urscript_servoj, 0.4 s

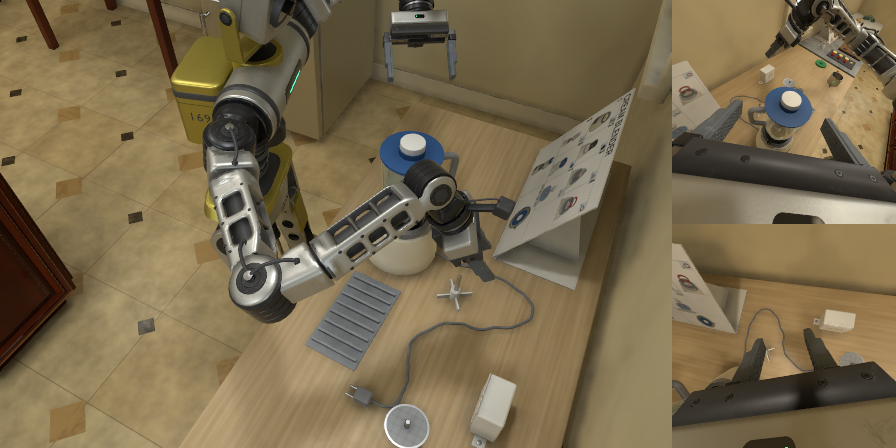R joints 79 64 -59 106 -106 83 32, 523 -308 297, 54 7 -84, 12 -99 -1, 54. L joints 120 57 -93 126 -56 39 -9, 365 28 419, 22 -84 -50, -97 -26 1, 110. Torso joints 481. Base. Camera 400 -886 1047, -15 62 -77, 98 21 -1
servoj([1.3816, 1.1222, -1.0377, 1.8487, -1.8553, 1.4484, 0.5514]) # right
rq_move(130) # right
servoj([2.0906, 0.9997, -1.6242, 2.1913, -0.9788, 0.6740, -0.1495]) # left
rq_move(0) # left
set_torso([0.481])
set_base([0.000, 0.000, 0.0000])

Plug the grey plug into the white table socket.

servoj([1.2641, 1.2636, -1.0818, 1.8575, -1.7738, 1.5053, 0.5688]) # right
servoj([2.0862, 1.0193, -1.6094, 2.1841, -0.9567, 0.6996, -0.1734]) # left
set_base([0.000, 0.000, -0.0003])
